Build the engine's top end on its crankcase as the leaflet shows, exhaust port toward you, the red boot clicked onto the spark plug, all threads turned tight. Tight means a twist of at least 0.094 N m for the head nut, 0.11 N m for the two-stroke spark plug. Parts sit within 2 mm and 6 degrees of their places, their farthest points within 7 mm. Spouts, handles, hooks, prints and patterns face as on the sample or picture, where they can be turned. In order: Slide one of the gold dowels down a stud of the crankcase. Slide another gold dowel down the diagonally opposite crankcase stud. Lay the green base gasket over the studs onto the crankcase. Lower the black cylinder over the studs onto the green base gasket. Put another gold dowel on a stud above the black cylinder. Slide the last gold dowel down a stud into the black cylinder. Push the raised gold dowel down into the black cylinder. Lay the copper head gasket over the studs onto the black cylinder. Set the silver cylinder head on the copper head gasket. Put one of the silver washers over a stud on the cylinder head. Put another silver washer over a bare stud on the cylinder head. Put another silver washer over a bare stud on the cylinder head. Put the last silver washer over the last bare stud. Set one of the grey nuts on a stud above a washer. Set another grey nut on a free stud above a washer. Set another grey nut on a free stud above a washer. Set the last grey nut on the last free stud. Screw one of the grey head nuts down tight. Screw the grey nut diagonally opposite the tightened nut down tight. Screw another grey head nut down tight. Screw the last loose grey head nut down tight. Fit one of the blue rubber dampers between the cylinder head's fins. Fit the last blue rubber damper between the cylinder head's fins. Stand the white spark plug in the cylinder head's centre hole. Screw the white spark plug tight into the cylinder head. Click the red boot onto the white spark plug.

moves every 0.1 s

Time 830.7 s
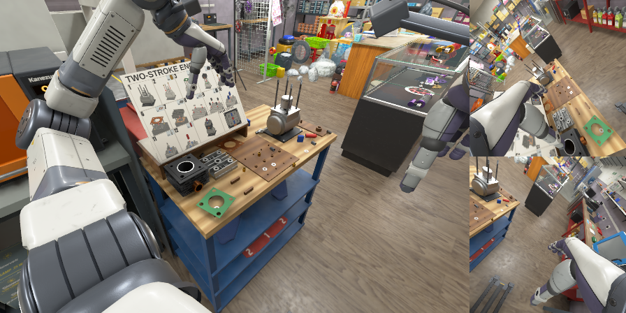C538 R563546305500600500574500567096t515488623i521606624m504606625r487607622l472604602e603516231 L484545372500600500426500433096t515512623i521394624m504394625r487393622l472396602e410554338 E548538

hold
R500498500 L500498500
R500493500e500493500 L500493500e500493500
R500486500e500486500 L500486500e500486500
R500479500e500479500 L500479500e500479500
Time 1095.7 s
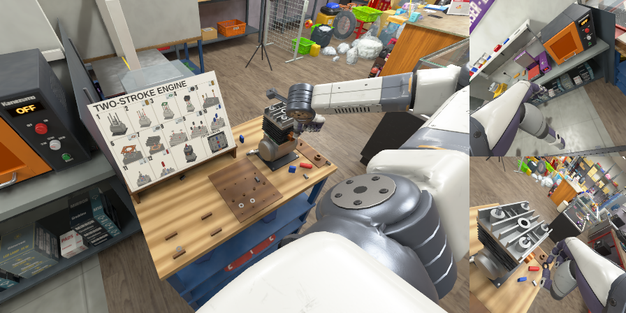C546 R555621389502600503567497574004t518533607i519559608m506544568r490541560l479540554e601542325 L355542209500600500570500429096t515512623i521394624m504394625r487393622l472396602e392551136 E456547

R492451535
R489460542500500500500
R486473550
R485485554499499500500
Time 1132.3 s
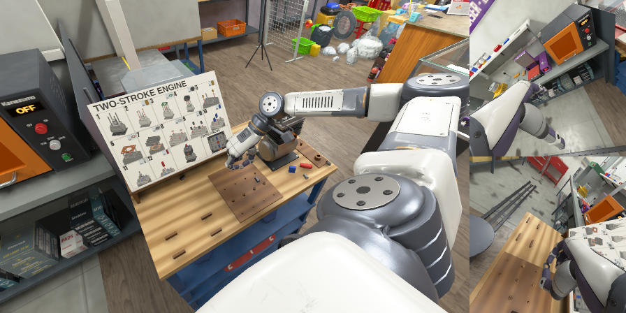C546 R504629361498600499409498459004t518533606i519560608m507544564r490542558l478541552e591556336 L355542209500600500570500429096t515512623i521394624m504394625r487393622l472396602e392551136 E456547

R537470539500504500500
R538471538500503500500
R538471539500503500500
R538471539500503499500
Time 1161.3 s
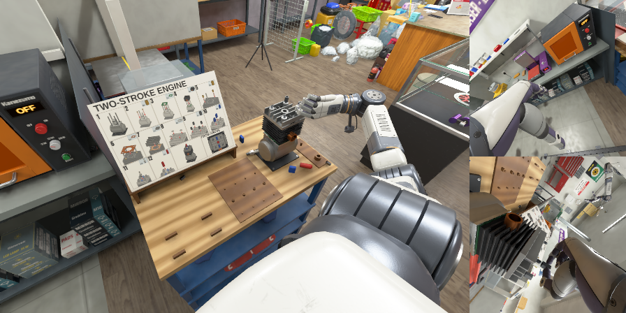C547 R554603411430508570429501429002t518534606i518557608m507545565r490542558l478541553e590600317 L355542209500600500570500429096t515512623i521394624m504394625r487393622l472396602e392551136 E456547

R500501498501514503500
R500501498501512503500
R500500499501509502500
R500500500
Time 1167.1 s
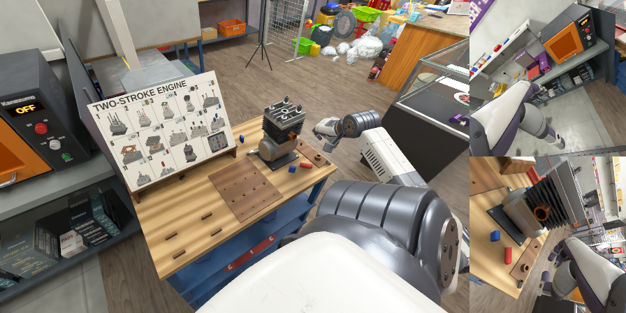C547 R584638396530593519448499586013t518527606i517567608m506544574r490540566l479539559e601605288 L355542209500600500570500429096t515512623i521394624m504394625r487393622l472396602e392551136 E456547

R514521501492526516500
R514520501493526516500
R514521500495527517500
R514520500496527517500
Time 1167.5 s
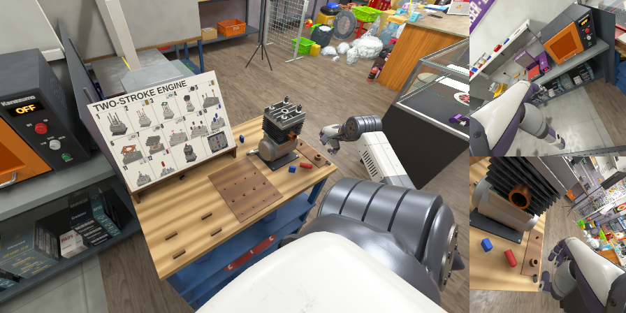C547 R588645396515599504476499597013t518527606i517567608m506544574r490540566l479539559e595610290 L355542209500600500570500429096t515512623i521394624m504394625r487393622l472396602e392551136 E456547

R514521499498527517500
R514520499500526517500
R514521499501525517500
R514520498502524516500
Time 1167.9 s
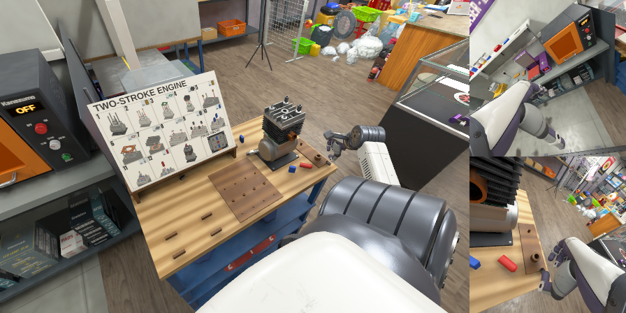C546 R593654395490599502515500599013t518527606i517567608m506544574r490540566l479539559e588617289 L355542209500600500570500429096t515512623i521394624m504394625r487393622l472396602e392551136 E456547

R512518498503522514500
R509517498503518511500
R507519500503512507500
R505521502502507504500
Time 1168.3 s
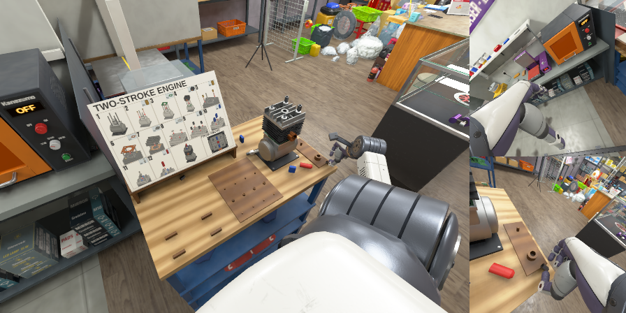C546 R596661395477597509536500593013t518527606i517567608m506544574r490540566l479539559e582622288 L355542209500600500570500429096t515512623i521394624m504394625r487393622l472396602e392551136 E456547

R503519503501504502500
R502513503
R501507501
hold
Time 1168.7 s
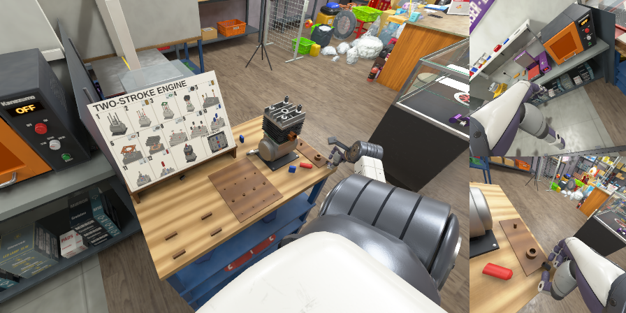C547 R597666396476597510539500592013t518527606i517567608m506544574r490540566l479539559e580623288 L355542209500600500570500429096t515512623i521394624m504394625r487393622l472396602e392551136 E456547

hold
hold
hold
R501502502
R502505504500499500500
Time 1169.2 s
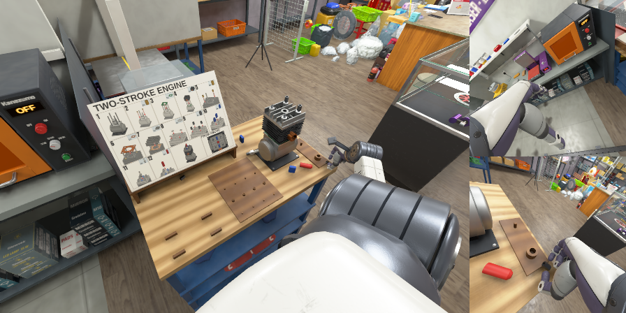C546 R597666396476597510539500592013t518527606i517567608m506544574r490540566l479539559e580623288 L355542209500600500570500429096t515512623i521394624m504394625r487393622l472396602e392551136 E456547

R502509505
R502511505500499500500
R501510503
R501507502
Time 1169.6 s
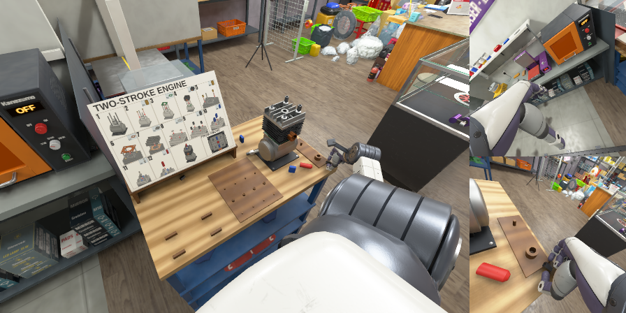C547 R597670398476597510537500593013t518527606i517567608m506544574r490540566l479539559e580623290 L355542209500600500570500429096t515512623i521394624m504394625r487393622l472396602e392551136 E456547

R500504500
hold
hold
hold
Rt500505500i501495500
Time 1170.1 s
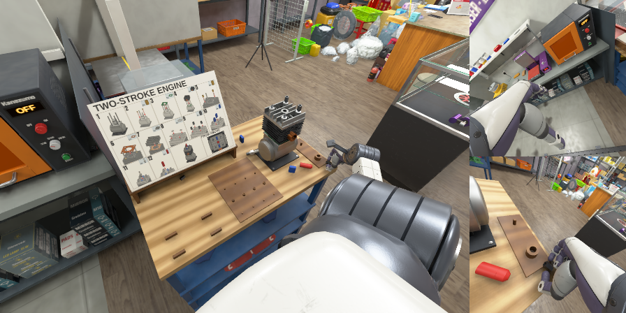C546 R597670398476597510537500593013t518527606i517567608m506544574r490540566l479539559e580623291 L355542209500600500570500429096t515512623i521394624m504394625r487393622l472396602e392551136 E456547

hold
Ri501495500
Rt500502500i500495500
Ri500495500
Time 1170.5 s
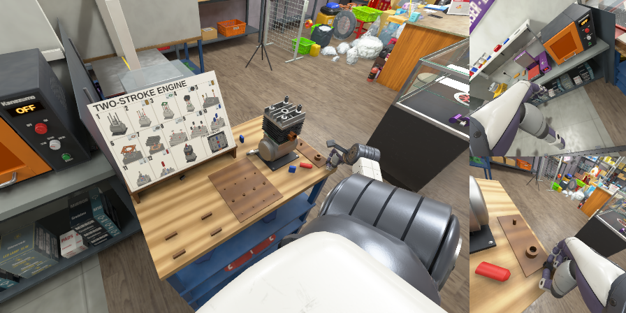C546 R597670398476597510537500593004t518532607i518560608m506544574r490540566l479539559e580623291 L355542209500600500570500429096t515512623i521394624m504394625r487393622l472396602e392551136 E456547

Rt500502500i500495500
Rt500503500i501494500
Rt500500499i500498499
Rt500502498i500497497m500500497r500500497l500500498
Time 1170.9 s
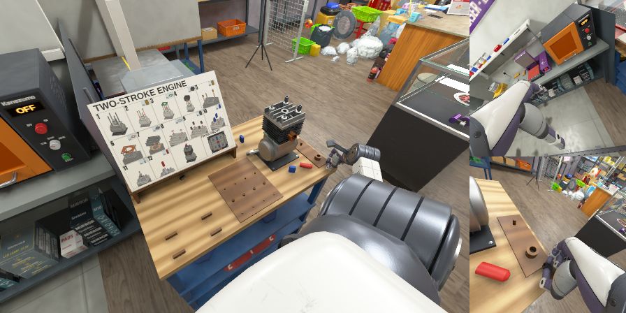C546 R597670398476597510537500593003t517532607i518557609m506543574r490540566l479539559e580623291 L355542209500600500570500429096t515512623i521394624m504394625r487393622l472396602e392551136 E456547

Rl501500497
Rt501505498i501496498m500500497r500500497
Rm500500497r500500497l501501497
Rm500500497r500500497
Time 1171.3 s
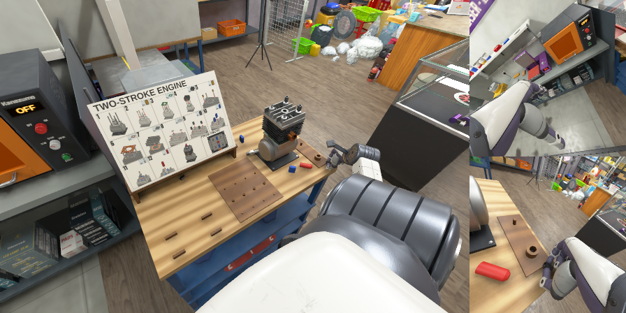C546 R597670398476597510537500593002t518534606i519557608m506544570r490540562l479540555e580623291 L355542209500600500570500429096t515512623i521394624m504394625r487393622l472396602e392551136 E456547

Rm500500497r500500497l500500498
Rm501500497r500500497l500500498
hold
R500499500t500505498i501493497m500500497r500501498l500501499
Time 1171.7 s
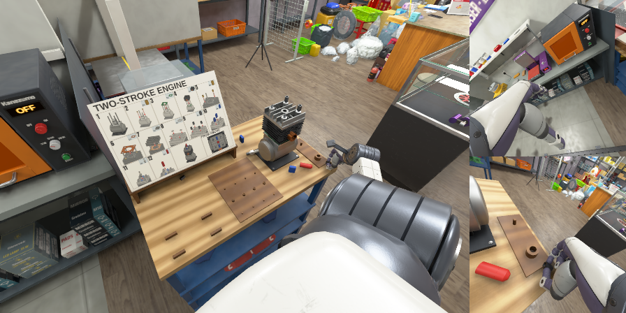C546 R597670398476597510537500593002t518534606i519558608m507544566r490540559l479540553e580623291 L355542209500600500570500429096t515512623i521394624m504394625r487393622l472396602e392551136 E456547

R500496500t500507497i501492496l500501499
R500494500m500501498l500501499
R500492500t501508496i502492495m500501498r500501498l500501499
R500492500l500501499
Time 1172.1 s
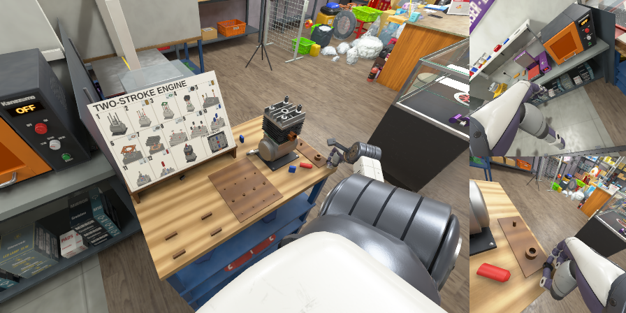C546 R597668398476597510537500593002t518534606i519557608m506545564r490541557l478541552e580623290 L355542209500600500570500429096t515512623i521394624m504394625r487393622l472396602e392551136 E456547

R500492500
R500495500i501491496r500501499
hold
hold
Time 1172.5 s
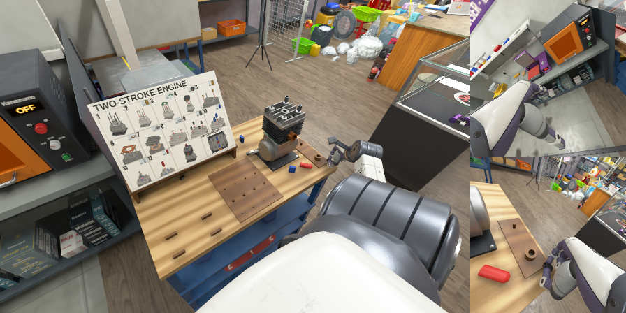C546 R597666398476597510538500593002t518534606i519557608m506545563r490542556l478542551e581622290 L355542209500600500570500429096t515512623i521394624m504394625r487393622l472396602e392551136 E456547

hold
R500495500
R499489501500499499500
R496480503498498496500
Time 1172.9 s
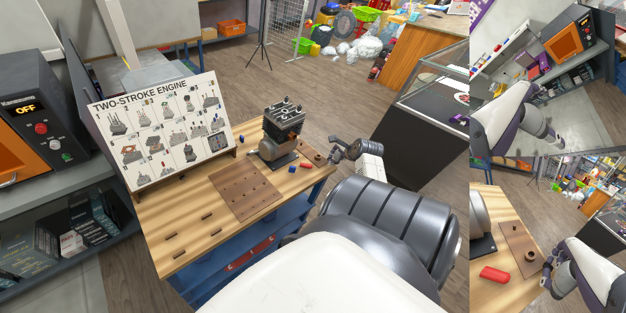C547 R597665398476597510537500593002t518534606i519557608m506545563r490542556l478542551e581622290 L355542209500600500570500429096t515512623i521394624m504394625r487393622l472396602e392551136 E456547

R491474506496496491500
R485463510494493485500
R480455513493491480500
R476449515493490476500
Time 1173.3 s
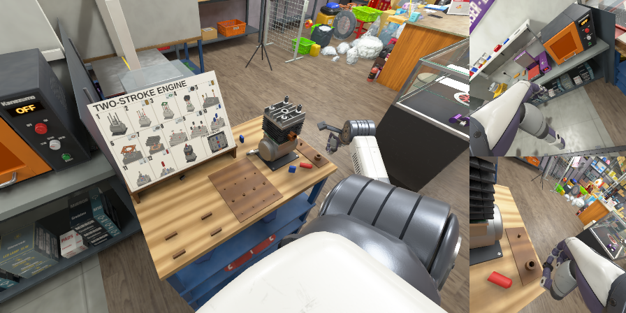C546 R592650401497600501528500596002t518534606i519557608m506545563r490542556l478542551e585618295 L355542209500600500570500429096t515512623i521394624m504394625r487393622l472396602e392551136 E456547

R475447515493489475500
R475446515494489474500
R475447515495489474500
R474447515496489473500
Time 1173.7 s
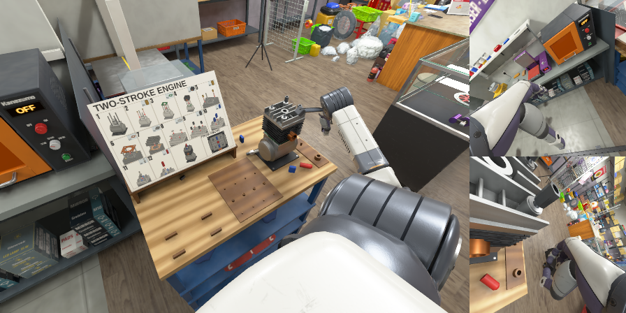C546 R584629407532595496514499599002t518534606i519557608m506545563r490542556l478542551e590608308 L355542209500600500570500429096t515512623i521394624m504394625r487393622l472396602e392551136 E456547

R473448515497489473500
R471450514499489472500
R468454512500489472500
R465459511501488471500
